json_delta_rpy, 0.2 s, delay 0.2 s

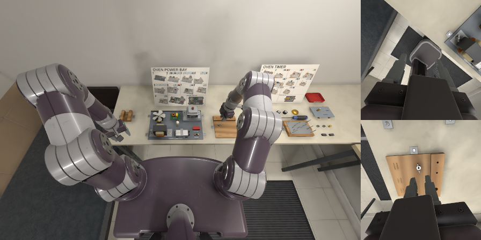R 480 -300 109, 0 1 -100, 99 12 0, 21. L 309 327 206, 0 0 -100, 47 -88 0, 64. Base. Camera 11 1 907, 49 0 -87, -1 -100 0

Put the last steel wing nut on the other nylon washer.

{"right": {"position": {"x": -1.2, "y": 0.2, "z": -13.9}}, "left": {"position": {"x": -0.3, "y": -0.3, "z": 0.2}}}
